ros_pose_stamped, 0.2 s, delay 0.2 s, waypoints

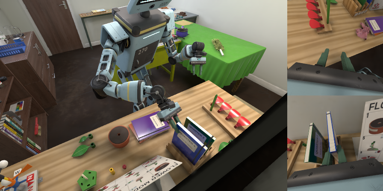R 675 -371 221, 77 -11 -63, -14 -99 0, 16. L 481 170 181, 43 -48 -76, -74 -67 0, 40. Base. Camera 819 -727 796, -53 49 -69, 71 71 -4
right_pose: {position: {x: 0.6749, y: -0.3706, z: 0.2213}, orientation: {x: 0.900, y: -0.065, z: 0.429, w: 0.030}}
right_gripper: {position: 0.0159}
left_pose: {position: {x: 0.4812, y: 0.1696, z: 0.1805}, orientation: {x: 0.858, y: -0.380, z: 0.314, w: 0.141}}
left_gripper: {position: 0.0399}
base: {forward: 0.0000, left: 0.0000, turn_left: 0.000}

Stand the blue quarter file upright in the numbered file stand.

right_pose: {position: {x: 0.6721, y: -0.3707, z: 0.1973}, orientation: {x: 0.898, y: -0.065, z: 0.434, w: 0.030}}
right_gripper: {position: 0.0000}
left_pose: {position: {x: 0.4822, y: 0.1689, z: 0.1805}, orientation: {x: 0.858, y: -0.380, z: 0.314, w: 0.142}}
base: {forward: 0.0001, left: 0.0000, turn_left: 0.000}
